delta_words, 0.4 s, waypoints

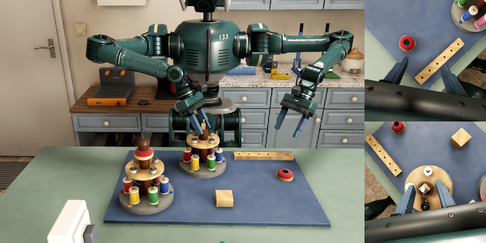R 68 482 989, 43 87 -26, -52 0 -85, 43. L 364 498 1001, -39 88 -26, -57 0 82, 69. Base. Camera 643, 0 42 91, 100 1 0

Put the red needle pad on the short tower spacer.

R left 32 up 47 away 14 L right 2 down 61 near 63 tipnear 1 ccw 4 tipleft 1 open 1 B500500500
